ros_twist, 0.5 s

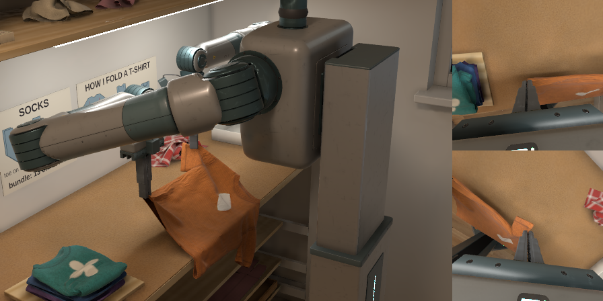R 451 -191 186, 0 0 -100, 48 -87 0, 4. L 434 78 142, 0 0 -100, -1 -100 0, 2. Base. Camera -540 1322 892, 47 -80 -37, -87 -50 -1

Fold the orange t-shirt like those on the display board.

right_twist: {linear: {x: 0.021, y: 0.001, z: -0.010}, angular: {x: -0.01, y: -0.02, z: 0.00}}
right_gripper: {position: 0.006}
left_twist: {linear: {x: 0.020, y: 0.000, z: -0.010}, angular: {x: 0.00, y: 0.00, z: 0.00}}
left_gripper: {position: 0.000}
cmd_vel: {linear: {x: 0.000, y: 0.000}, angular: {z: 0.000}}
